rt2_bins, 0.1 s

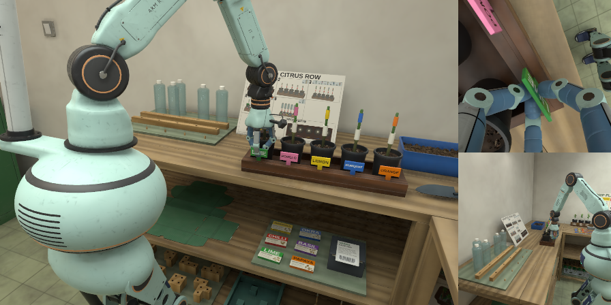R 340 -295 71, -2 -3 -100, -57 82 -2, 4, tips 0 -10 144, 11 6 145, -7 2 143. Base. Camera -596 -547 474, 86 33 -39, 36 -93 2

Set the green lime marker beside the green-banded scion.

0 128 128 128 128 128 128 237 128 128 128 128 128 128 128 128 128 128 128 128
